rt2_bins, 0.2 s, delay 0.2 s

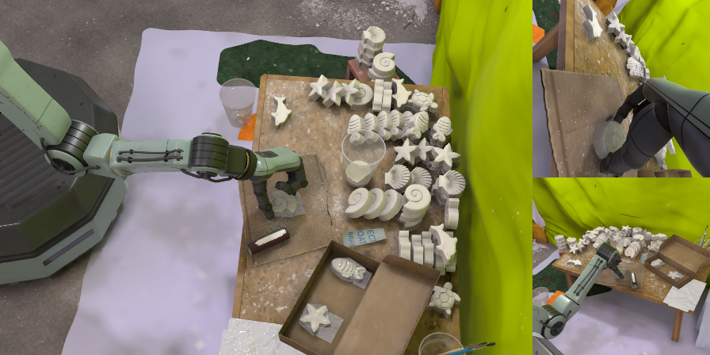R 601 415 27, 45 8 -89, -5 100 7, 40, tips 19 -4 148, 28 69 148, 7 42 92, -12 39 81. Camera 1206 -155 1452, -40 34 -85, 64 77 0

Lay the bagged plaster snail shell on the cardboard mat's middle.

0 128 128 128 128 128 128 167 128 129 128 127 129 128 128 128 128 128 128 128
